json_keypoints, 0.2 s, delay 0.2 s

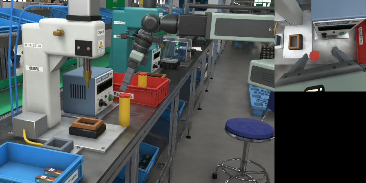R 438 567 149, 20 28 -94, 82 -57 1, 101. Camera -647 1094 460, 85 -45 -27, -46 -89 4
{"arm": {"points": [414.5, 533.6, 261.9, 388.2, 601.4, 148.8, 488.1, 532.9, 149.4]}}

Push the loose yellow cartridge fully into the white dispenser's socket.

{"arm": {"points": [393.5, 552.6, 261.9, 364.3, 619.4, 149.0, 467.0, 555.4, 149.4]}}
